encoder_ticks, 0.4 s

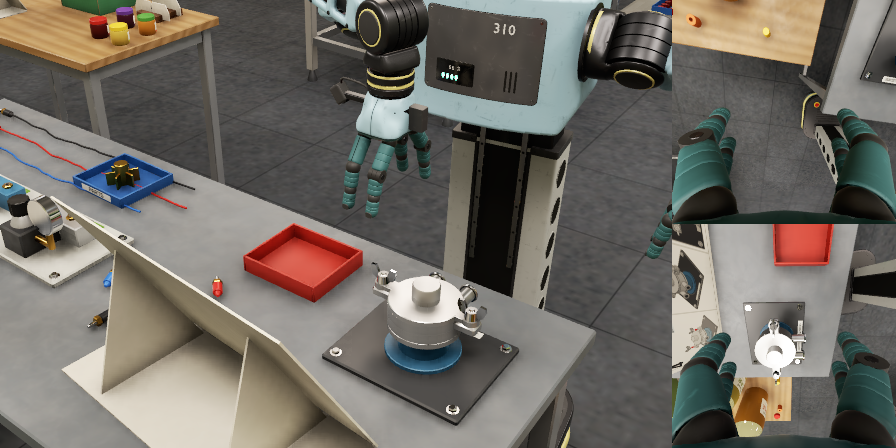R joints 125 11 -112 85 -54 81 72, 455 2 241, 0 0 -100, -99 14 0, 112, tips 19 -64 131, 19 64 131, -19 64 131, -19 -64 131. L joints 135 86 -120 112 -82 103 -64, 390 406 217, 0 0 -100, 1 -100 0, 112, tips 19 64 131, 19 -64 131, -19 -64 131, -19 64 131. Torso joints 679. Base. Camera 1302 406 756, -74 -42 -52, -49 87 -1
3469,2175,772,3018,1432,2965,2869,112,19,-64,131,19,64,131,-19,64,131,-19,-64,131,3586,3031,683,3324,1119,3220,1325,112,19,64,131,19,-64,131,-19,-64,131,-19,64,131,679,0,0,2048

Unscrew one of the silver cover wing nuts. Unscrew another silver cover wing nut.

3427,2146,755,2965,1412,2948,2846,75,19,-44,131,19,44,132,-19,44,132,-19,-44,131,3543,2903,687,3324,1175,3144,1641,75,19,44,131,19,-44,131,-19,-44,131,-19,44,131,679,0,0,2048
